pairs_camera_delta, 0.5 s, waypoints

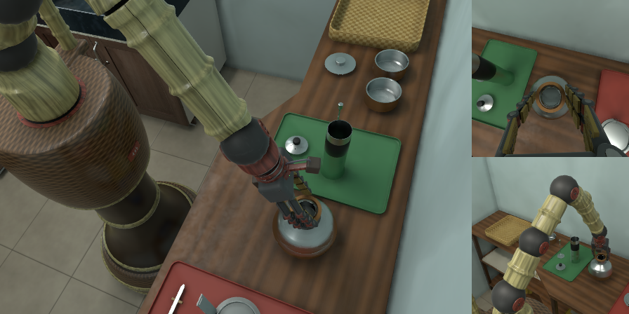R 153 108 817, 50 49 71, -8 85 -52, 68. Base. Camera 930, -13 -53 -84

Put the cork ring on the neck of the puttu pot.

position x=+1 y=+7 z=+10 grip=-6
